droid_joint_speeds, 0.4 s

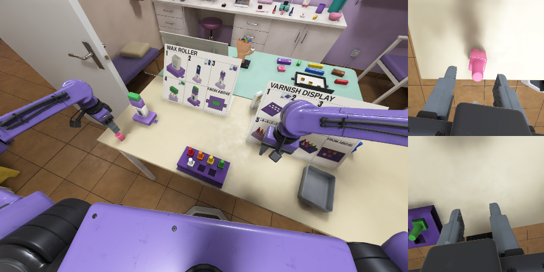R joints 145 48 34 132 -48 -74 98, 380 -200 952, 0 0 -100, -28 -96 0, 36. L joints 137 83 32 99 -58 -94 17, 452 488 898, 0 0 -100, -41 -91 0, 50. Torso joints 733. Base. Head 7 57. Camera 119 9 1435, 53 7 -84, 13 -99 0

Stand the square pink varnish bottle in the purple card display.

[0.00, 0.00, 0.00, 0.00, 0.00, 0.00, 0.00, 0.62, -0.20, -0.07, -0.08, -0.02, -0.14, 0.36, -0.12, 0.47, 0.000, 0.000, 0.000, 0.000, 0.00, 0.00]
